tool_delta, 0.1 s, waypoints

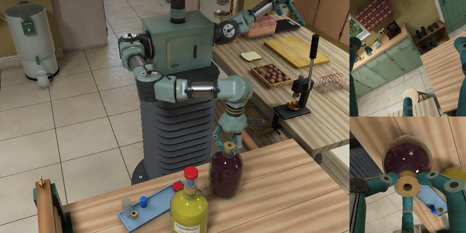R 196 801 835, 1 100 -1, -61 0 -79, 33, tips 0 -25 145, 21 12 145, -22 12 145. L 450 438 1165, 34 23 -91, -94 4 -34, 142, tips 0 82 147, 71 -41 147, -71 -41 147. Base. Camera 1027, 0 63 78, 100 0 0

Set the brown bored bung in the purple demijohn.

R500500514499499500486t500524489i472483482m530484482 L500500502500500500500 B500500500
